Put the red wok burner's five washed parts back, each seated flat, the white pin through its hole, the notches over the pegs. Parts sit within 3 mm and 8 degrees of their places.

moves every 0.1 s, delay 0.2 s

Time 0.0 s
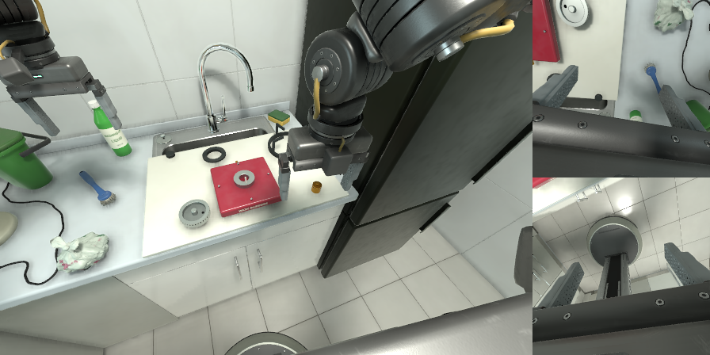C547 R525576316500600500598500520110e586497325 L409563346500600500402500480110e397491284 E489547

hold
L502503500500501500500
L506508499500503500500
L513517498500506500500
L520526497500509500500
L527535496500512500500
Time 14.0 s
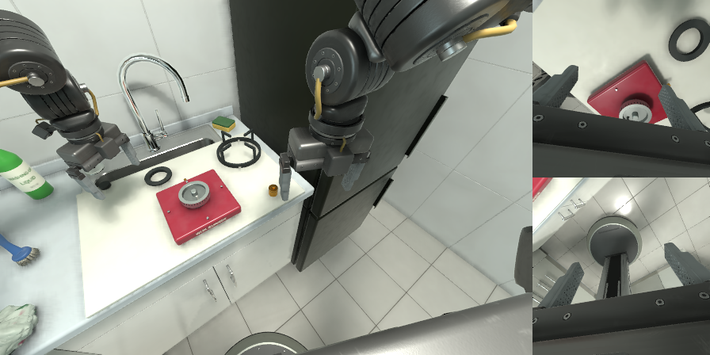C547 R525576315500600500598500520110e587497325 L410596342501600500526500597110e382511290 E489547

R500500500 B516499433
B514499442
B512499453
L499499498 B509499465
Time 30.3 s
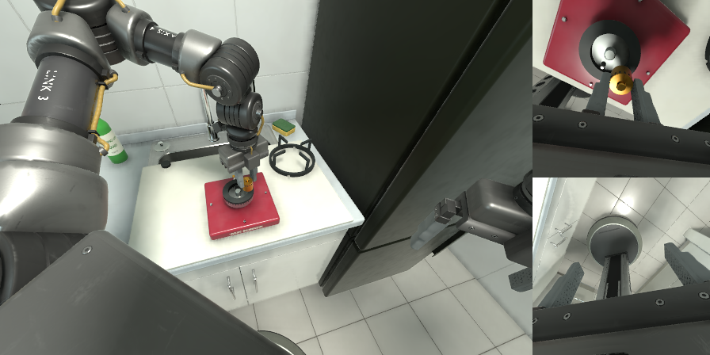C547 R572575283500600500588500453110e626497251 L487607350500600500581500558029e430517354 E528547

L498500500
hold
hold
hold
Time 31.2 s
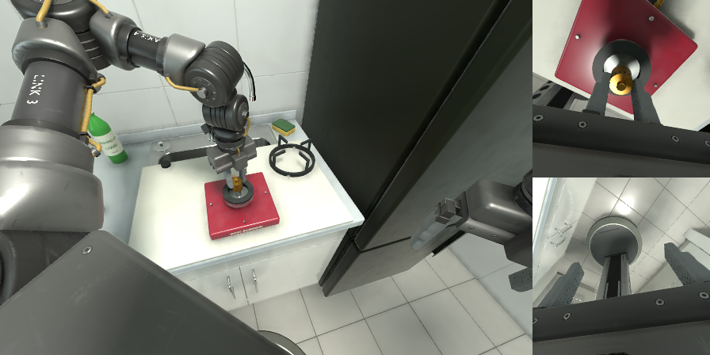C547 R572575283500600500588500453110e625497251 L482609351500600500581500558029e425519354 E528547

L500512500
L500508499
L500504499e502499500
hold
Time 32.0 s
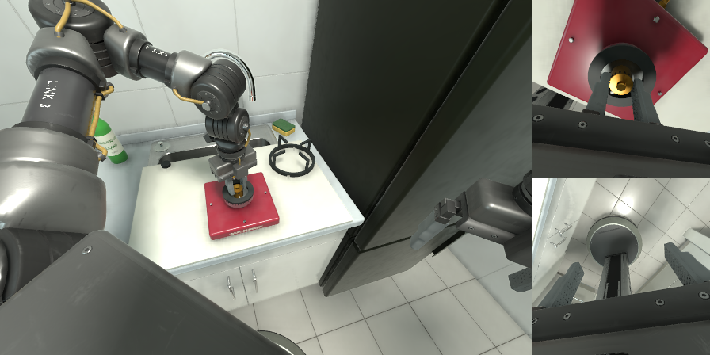C547 R572575283500600500588500453110e625497251 L482616351500600500581500558029e426523356 E528547

hold
L500500500500500500500
hold
hold
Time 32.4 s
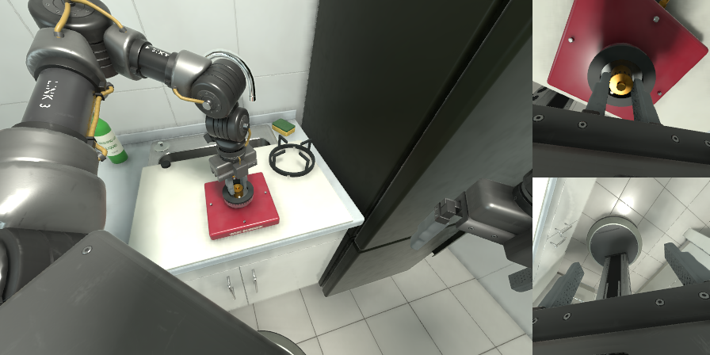C547 R572575283500600500588500453110e625497251 L482616351500600499581501558029e426523356 E528547

hold
hold
L500496500
L499492500
L494487503
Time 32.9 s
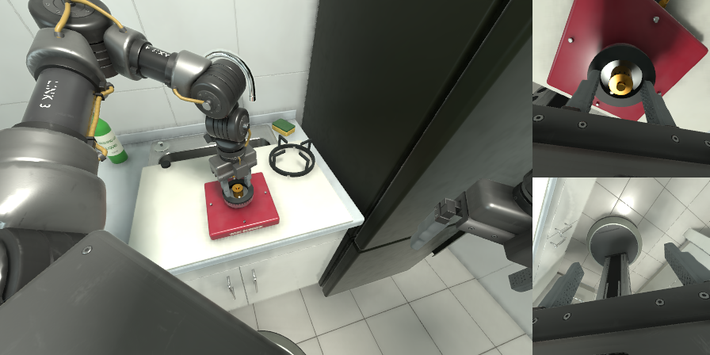C547 R572575283500600500588500453110e625497251 L482616351500600500581500558056e426523356 E528547

L486485508
L476486515
L467491521500500500504
L459497526
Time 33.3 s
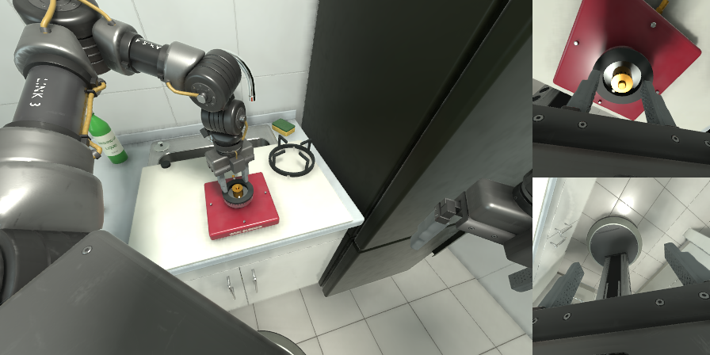C547 R572575283500600500588500453110e625497251 L478610353500600500581500558056e419521353 E528547

L456503528e462510487
L455507528e465512487
L455510528e470514488
L456512528e472515488
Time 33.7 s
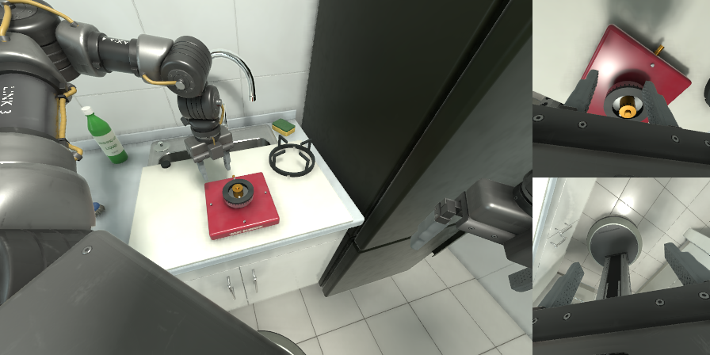C547 R572575283500600500588500453110e626497251 L462610364500600499581500558060e404525348 E528547

L456512528e476515489
L455513529e479514490
L456514528e483513492
L456516528e488511494
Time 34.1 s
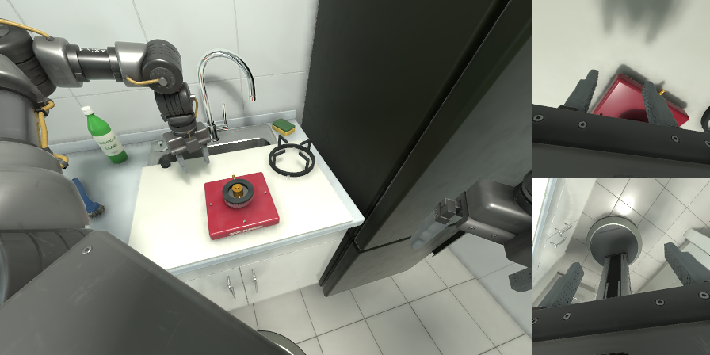C547 R572575283500600500588500453110e625497251 L443614375500600499581500558060e393531343 E528547

L456517528
L457517528
L458518527
L462517525
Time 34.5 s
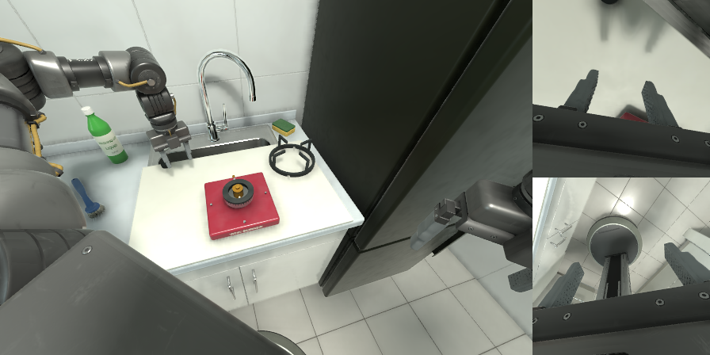C547 R572576283500600500588500453110e625497251 L427620385500600499581500558060e390535341 E528547

L468515522
L478510516
L486506510
L493503505
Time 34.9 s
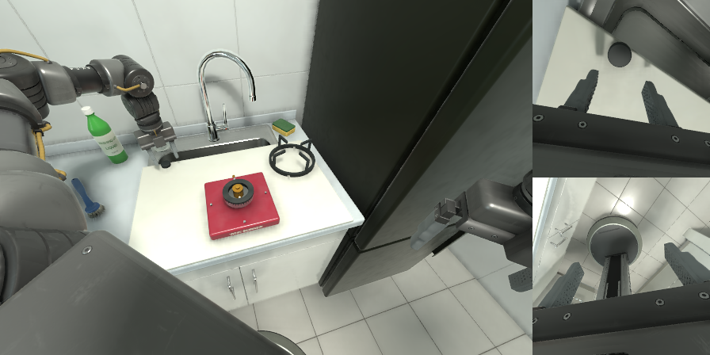C547 R572575283500600500588500453110e626497251 L411627395500600499581500558060e390539342 E528547

hold
hold
hold
L501502500
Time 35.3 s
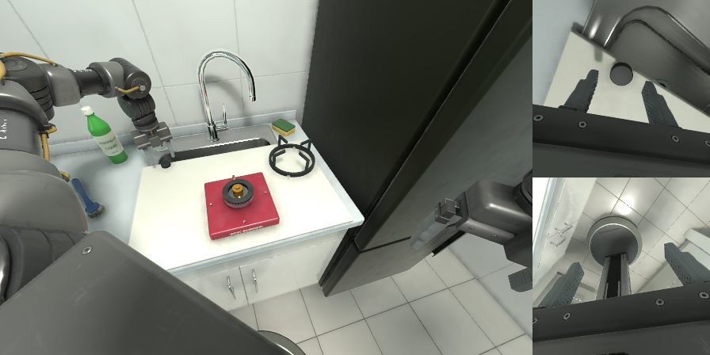C547 R572575283500600500588500453110e625497251 L407629398500600500581500558060e390540343 E528547

L501506500
L501511500
L500514500e499512501
L500512500e499513501
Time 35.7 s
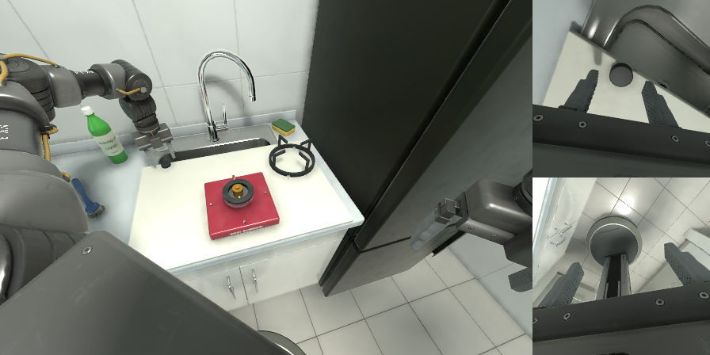C547 R572575283500600500588500453110e625497251 L407631398500600500581501558060e391540343 E528547

L499509499500500500460
L501505500500500499460
L501502500500500500460
L501500500500500500460
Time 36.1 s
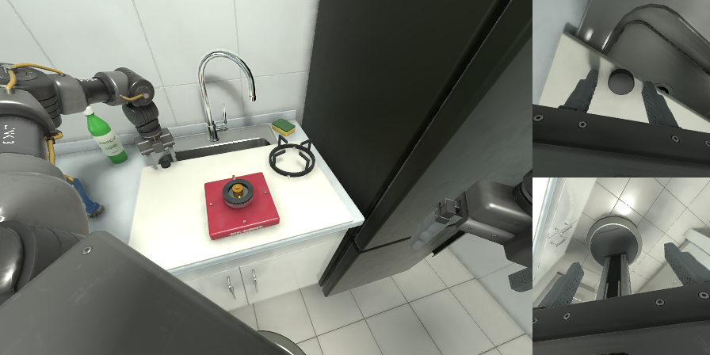C547 R572575283500600500588500453110e626497251 L407636398500600500581500558056e391545343 E528547

L500500500500500500460
L500500500500500500490
L500500499500500500490
L500500499500500500490
hold
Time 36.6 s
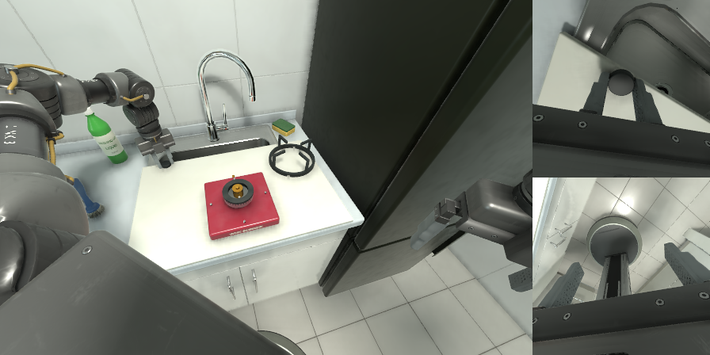C547 R572575283500600500588500453110e625497251 L407636398500600500581500558033e391545344 E528547

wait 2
L500496500
L502492499
L508486495
L516481490
